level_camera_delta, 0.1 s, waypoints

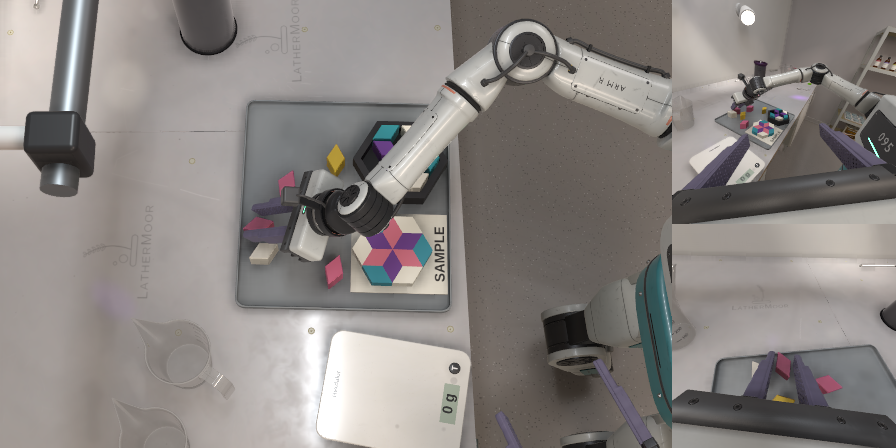R -121 1462 496, -64 75 18, 27 0 96, 33. L 276 1229 185, -30 36 88, 84 -33 42, 128. Camera 2414, 0 95 32, 100 0 0

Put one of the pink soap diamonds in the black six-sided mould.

R500500500500501500488 L500500500
